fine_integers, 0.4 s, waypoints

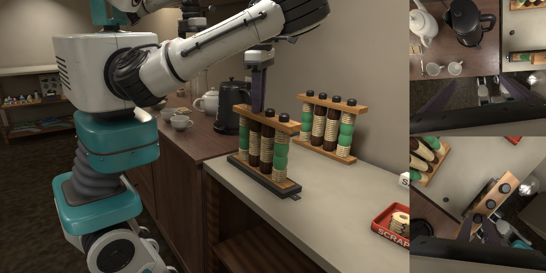R 416 -201 221, 1 0 -100, -89 -46 0, 26. L 400 140 314, 0 0 -100, 0 -100 0, 128. Base. Camera -153 -771 443, 51 78 -37, 83 -56 -2
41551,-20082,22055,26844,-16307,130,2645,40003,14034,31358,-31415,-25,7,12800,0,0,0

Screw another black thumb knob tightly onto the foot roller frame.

41515,-19965,22054,25694,-18161,22,0,39957,14056,31383,-31419,-25,1,12800,-19,3,-2
